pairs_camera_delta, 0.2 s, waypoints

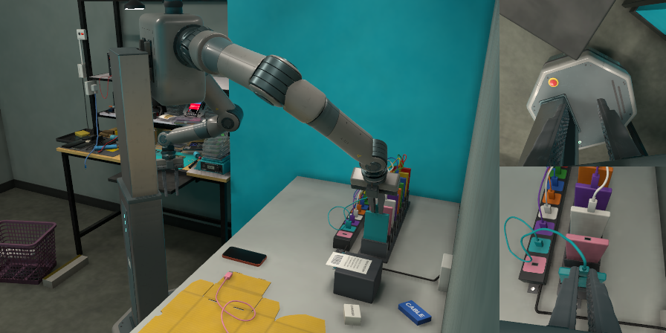R 389 127 1411, 25 60 76, 90 15 -41, 12. L -367 126 2172, 6 99 12, 97 -9 24, 40. Base. Camera 1605, 0 -94 -35

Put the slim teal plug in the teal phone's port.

R: position x=+0 y=-1 z=-1 rotation rx=+0.0 ry=-0.1 rz=+0.1 grip=+13 | L: position x=+0 y=+0 z=+0 | base forward=+0 left=+0 turn_left=+0.0
